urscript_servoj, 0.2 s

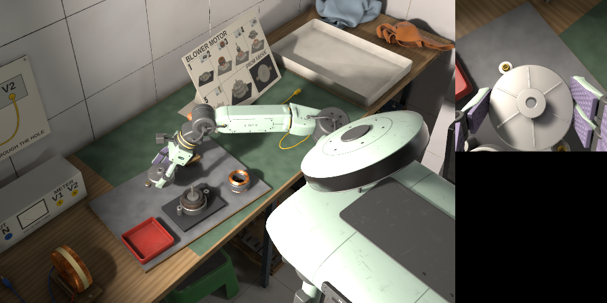R joints 61 107 -79 114 -70 58 -1, 735 103 967, 32 47 -82, 82 -57 -1, 80. Torso joints 613. Base. Camera -247 676 2148, 54 -47 -70, -65 -76 0
servoj([1.0732, 1.8614, -1.3826, 1.9874, -1.2161, 1.0136, -0.0110])
rq_move(85)
set_torso([0.613])
set_base([0.000, 0.000, 0.0000])

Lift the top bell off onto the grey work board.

servoj([1.0241, 1.8246, -1.4741, 1.9640, -1.2977, 0.9493, -0.0045])
rq_move(109)
